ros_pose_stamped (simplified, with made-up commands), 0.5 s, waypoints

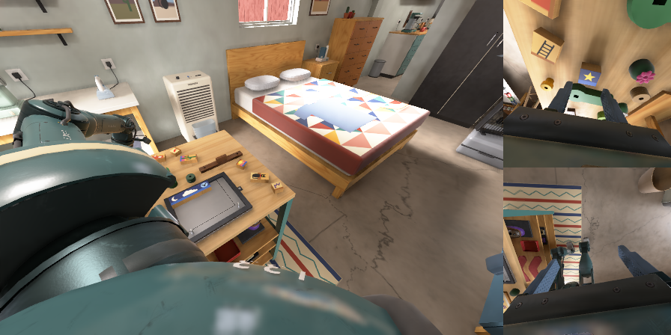R 356 -216 319, 0 0 -100, 0 -100 0, 110. L 141 785 62, -36 10 -93, -27 -96 0, 54. Base. Head 39 44. Camera 93 52 565, 56 46 -69, 64 -77 0
right_pose: {position: {x: 0.3562, y: -0.2160, z: 0.3188}, orientation: {x: -1.000, y: 0.000, z: 0.000, w: 0.000}}
right_gripper: {position: 0.1100}
left_pose: {position: {x: 0.1414, y: 0.7853, z: 0.0621}, orientation: {x: -0.973, y: 0.132, z: 0.186, w: 0.025}}
left_gripper: {position: 0.0536}
base: {forward: 0.0000, left: 0.0000, turn_left: 0.000}
head: {pan: 0.689, tilt: 0.766}

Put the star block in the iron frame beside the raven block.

right_pose: {position: {x: 0.3561, y: -0.2160, z: 0.3188}, orientation: {x: -1.000, y: 0.000, z: 0.000, w: 0.000}}
left_pose: {position: {x: 0.1410, y: 0.7849, z: 0.0278}, orientation: {x: -0.973, y: 0.133, z: 0.186, w: 0.026}}
base: {forward: 0.0002, left: 0.0000, turn_left: 0.000}
